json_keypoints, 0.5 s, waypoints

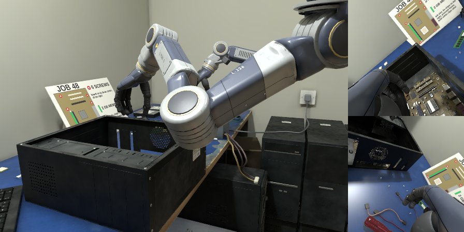R 583 -200 196, 0 0 -100, 61 79 0, 67, tips 15 5 124, 24 86 126, 6 89 125, -10 40 66, -21 39 60. L 581 193 230, 0 -5 -100, -100 -6 1, 44, tips 15 -17 124, 21 -76 125, 4 -76 125, -12 -77 122, -28 -79 110. Base. Camera 33 822 411, 53 -81 -24, -84 -55 -2
{"right": {"points": [583.0, -200.3, 316.1, 555.9, -234.6, 196.1, 609.5, -165.6, 196.1], "thumb": [15.2, 4.9, 124.2], "index": [23.8, 85.6, 125.6], "middle": [5.8, 89.0, 125.4], "ring": [-10.1, 39.8, 66.3], "little": [-21.3, 39.1, 59.7]}, "left": {"points": [581.5, 198.9, 349.4, 549.2, 191.2, 229.8, 613.1, 194.8, 229.4], "thumb": [14.8, -17.2, 124.1], "index": [21.0, -76.4, 125.1], "middle": [4.1, -76.2, 125.5], "ring": [-12.4, -76.6, 121.7], "little": [-27.5, -79.4, 109.6]}, "base": [0.0, 0.0, 0.000]}

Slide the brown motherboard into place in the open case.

{"right": {"points": [601.0, -197.7, 227.7, 580.3, -223.9, 107.7, 621.9, -171.3, 107.7], "thumb": [15.3, 16.0, 124.3], "index": [23.8, 77.7, 125.6], "middle": [5.8, 77.6, 125.4], "ring": [-10.1, 40.0, 66.8], "little": [-21.6, 39.3, 59.8]}, "left": {"points": [618.4, 217.6, 260.9, 587.6, 201.6, 141.6, 651.5, 206.2, 141.7], "thumb": [15.0, -17.0, 124.1], "middle": [4.1, -75.7, 124.9], "ring": [-12.4, -76.5, 121.6], "little": [-27.5, -79.3, 109.7]}, "base": [-0.2, -0.2, 0.000]}
